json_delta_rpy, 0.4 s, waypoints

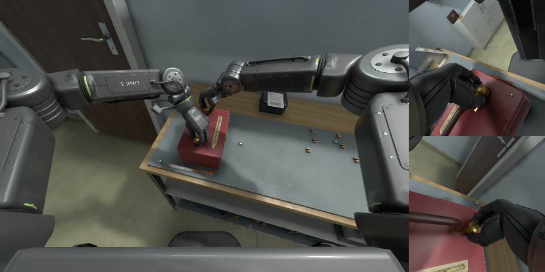R 591 -13 897, 0 0 -100, 71 70 0, 18, tips 12 23 104, 21 54 106, 5 53 105, -8 35 47, -18 34 43. L 439 23 897, 0 0 -100, 61 79 0, 15, tips 11 -25 104, 20 -57 106, 4 -49 104, -9 -35 47, -18 -35 43. Base. Head 0 52. Camera 132 -1 1308, 61 0 -79, 0 -100 0

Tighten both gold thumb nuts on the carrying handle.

{"right": {"position": {"x": -1.5, "y": 0.2, "z": 0.9}, "rotation": {"roll": -0.3, "pitch": 0.1, "yaw": 21.1}, "grip": 0.38, "thumb": {"thumb_x": 0.3, "thumb_y": -8.4, "thumb_z": 0.0}, "index": {"index_x": -0.1, "index_y": 9.1, "index_z": 0.1}, "middle": {"middle_x": 0.1, "middle_y": 8.5, "middle_z": 0.1}, "ring": {"ring_x": 0.1, "ring_y": -0.8, "ring_z": 1.8}, "little": {"little_x": 0.0, "little_y": -0.8, "little_z": 0.9}}, "left": {"position": {"x": -3.3, "y": 2.3, "z": 0.3}, "rotation": {"roll": 0.6, "pitch": 0.0, "yaw": 21.1}, "grip": 0.34, "thumb": {"thumb_x": 0.9, "thumb_y": 7.8, "thumb_z": -0.1}, "index": {"index_x": -0.7, "index_y": -7.1, "index_z": -1.0}, "middle": {"middle_x": 0.8, "middle_y": -10.6, "middle_z": 0.5}, "ring": {"ring_x": -0.2, "ring_y": 0.5, "ring_z": 0.0}, "little": {"little_x": 0.8, "little_y": 0.8, "little_z": 1.0}}, "base": {"forward": 0.0, "left": 0.1, "turn_left": 0.0}}
